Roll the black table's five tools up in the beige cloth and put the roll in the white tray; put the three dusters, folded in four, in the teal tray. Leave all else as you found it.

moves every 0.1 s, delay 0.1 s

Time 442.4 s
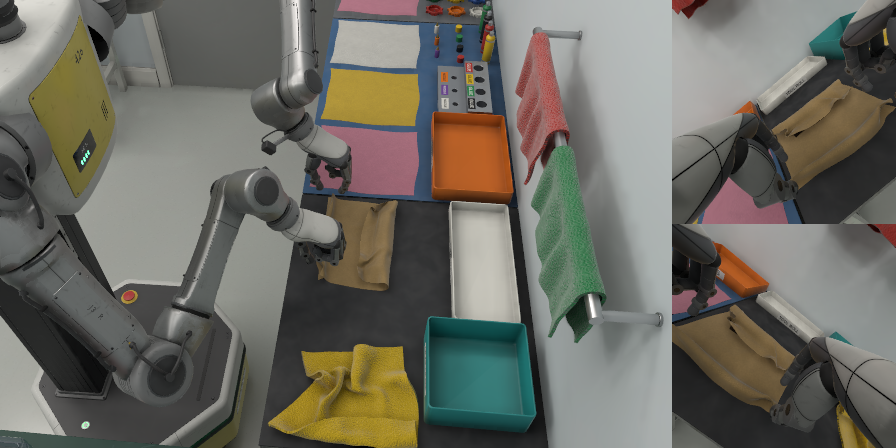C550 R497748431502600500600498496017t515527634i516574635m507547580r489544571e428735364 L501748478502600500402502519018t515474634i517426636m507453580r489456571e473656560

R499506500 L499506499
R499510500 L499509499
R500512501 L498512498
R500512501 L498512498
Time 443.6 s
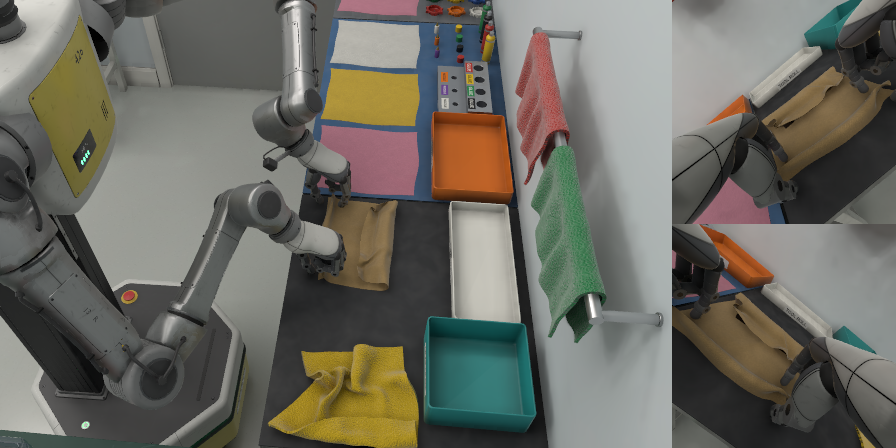C550 R497758432502600500600498496017t515527634i516574635m507547580r489544571e424737363 L500758477502600500402502519018t515474634i517426636m507453580r489456571e474664558

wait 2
Rt500502500i500499500 Lt500498500i499502500
Rt501507499i501495499m500500498r500500498
Rt501502500i500499500m499500500r500499500 Lt501496500i500504499
Lt500496499i500506498m500500499
Rt500503500i500498500m500501500r500500499 Lt501494499i501508498m500500497r500500497
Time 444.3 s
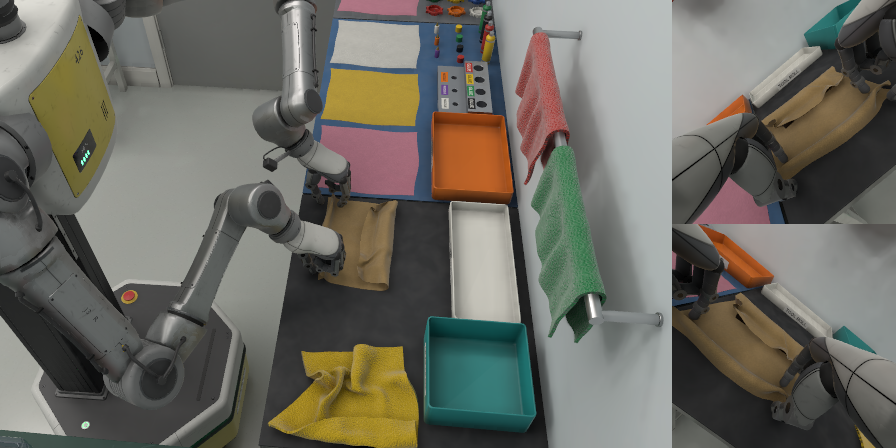C550 R497758432502600500600498496013t515530634i517572635m506547579r489543571e424737363 L500758477502600500402502519013t515470634i516430635m507453580r489456571e474664558

Rt500501500i499500500m500500501r500501500 Lt500501500i500499500m500499500r501500500
Lt500498500i500501500m500499500r500500499
Rt500504499i500495499m500500499r500500499 Lt500497500i500502500m500500498r500499498
Rt500501500i500499500m500501500r500500501 Lt500499501i499501501m500500501r500500501
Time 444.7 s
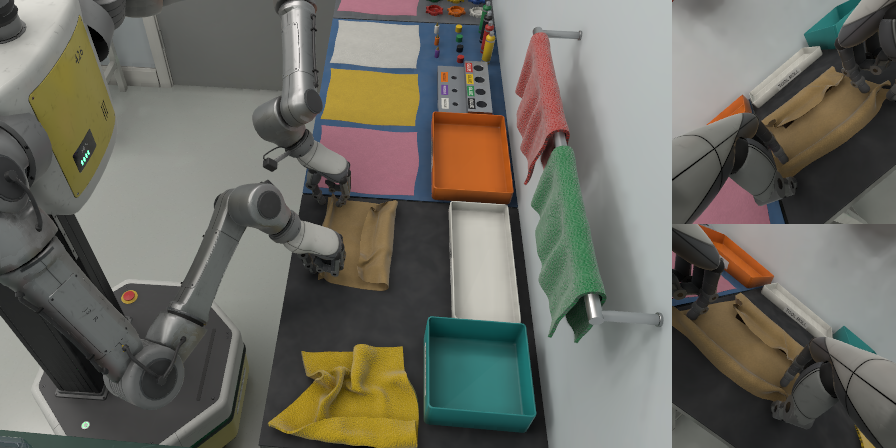C550 R497758432502600500600498496011t515532634i516571635m507547580r489544571e424737363 L500758477502600500402502519009t516467634i517432635m507452578r489456570e474664558

Rt500502500i500496500 Lt500499500i499500500
Rt500501500i500499500m500500501r500500501 Lt500495499i500503499m500500499r500500499
Rt500499500i499500500 Lt500499500i500501500m500500501r500500501
Rt500499500i500499500 Li500499501
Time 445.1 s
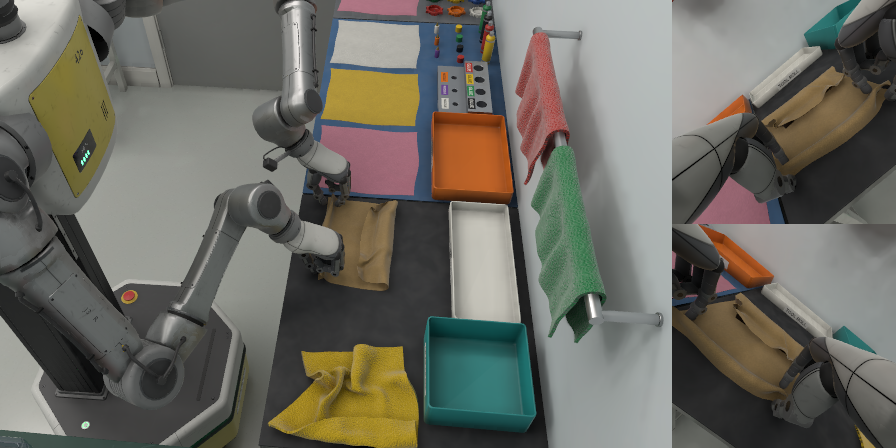C550 R497758432502600500600498496008t516533634i516569635m507547580r489544571e424737363 L500758477502600500402502519005t516464634i517434635m507453579r490456570e474664558

Rt500504499i500496499m500500499r500500498
Rt500500501i500500501m500500501r500499500 Lt500502500
Rt500501500i500499500m500500501 Lt500501500
Rt500503499i501496499m500500498r500500499 Lt500498499i500503499
Rt500502500i500497500m499500500r500501501 Lt501493499i501507498m500500498r500500498
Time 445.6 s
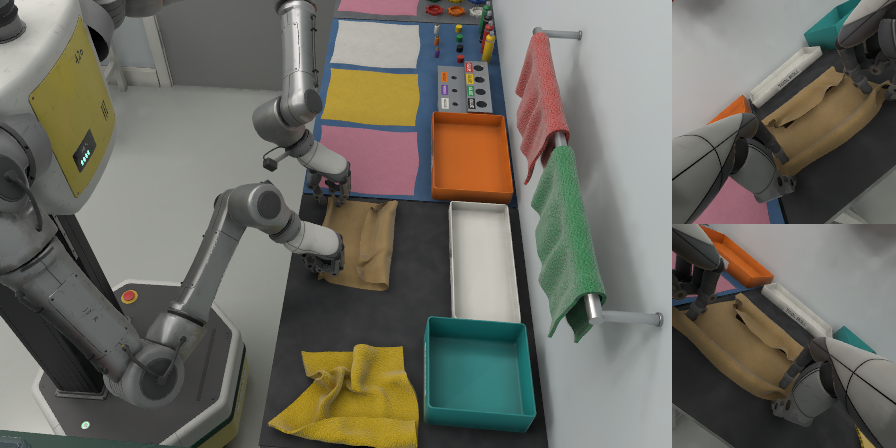C550 R497758432502600500600498496005t516535634i517566635m507547580r489543571e424737363 L500758477502600500402502519007t516466634i517432636m507453580r490456571e474664558

Rt500503499i500497499m500500499r500501500 Lt500501500i500501500m500500501r499500500
Rt500503499i500497499m500500497r500501498 Lt500498499i500503499m500500499r500500499
Rt500498500i500501500m500500501r500500501 Lt500498499i500503499m500500497r500500497
Rt500501500i500498500m500500501r500499500 Lt500501500i500499500m500500501r500500501
Rt499502500i500498500m500500498r500500498 Lt500497500i500502500m500500499r500500499
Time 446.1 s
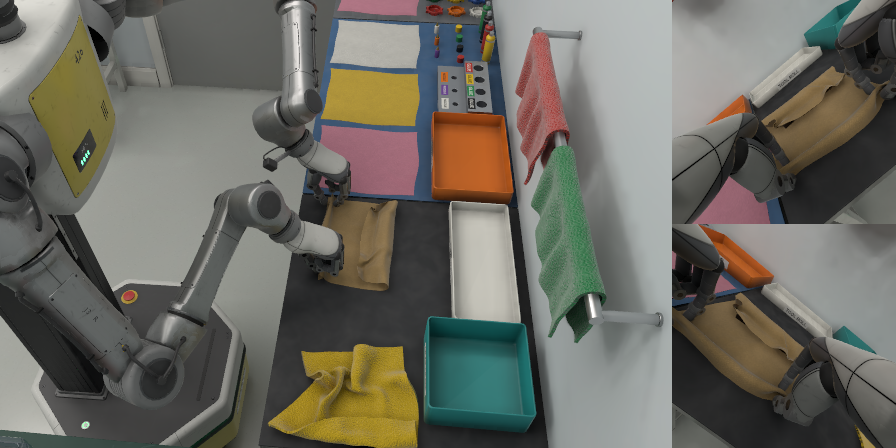C550 R497758432502600500600498496002t516537633i517563634m507547579r489544570e424737363 L500758477502600500402502519000t517462633i517438634m507453578r489456569e474664558

Lt500498500m500500498r500499498
Rt500499501i500501501m500500502r500500501 Lt500501501i500499501m500500501r500500501
Rm500500503 Lt500502501i500498501
Rt500502500i500498500m500500501r500500501 Lt500497499i500503499m500500501r500500501
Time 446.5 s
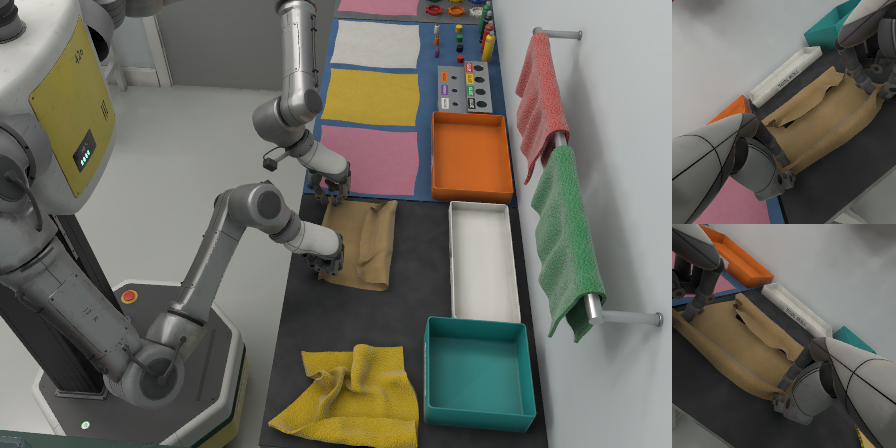C550 R497758432502600500600498496000t517538634i517562635m507547578r489544569e424737363 L500758477502600500402502519001t517462634i517437635m507453578r489456569e474664558

Rt500505499i500495499m500500496r500500497 Lt500495499m500500497r500500497
Rt500500501i500501500m500500501r500500501 Lt500500501i500500501m500500501r500500501
Rt500498501 Lt499500500i500499500m500500501r500500502
Rm500500502 Lt500497499i500503499m500500499r500500499
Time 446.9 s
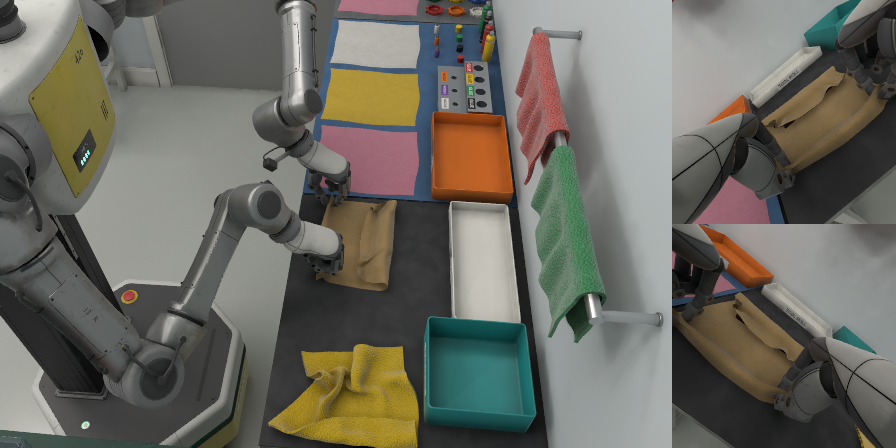C550 R497758432502600500600498496000t517540634i517561635m507547578r489543570e424737363 L500758477502600500402502519000t517461634i517438635m507453579r489457570e474664558

Rm500500501 Lt500501500i500499500m500500501r500500501
hold
Li499497501
hold
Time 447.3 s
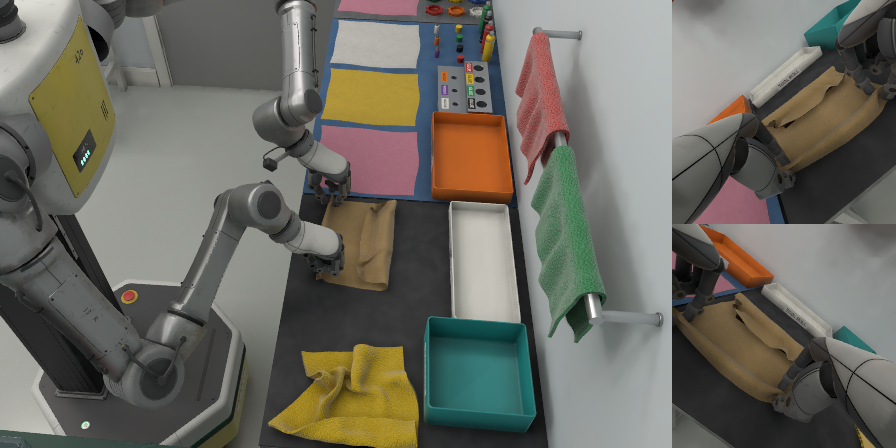C550 R497758432502600500600498496001t516538634i517563635m507547580r489544571e424737363 L500758477502600500402502519001t516462634i517437635m507453580r489456571e474664558

hold
Rt501504500i500498500 Lt500498500i500503500
Rt501505500i500496500 Lt501496500i501504500
Rt501505500 Li501505500
Rt501505500i500496500 Lt501496500i501505500
Rt501504500i501496500 Lt500496500i500505500
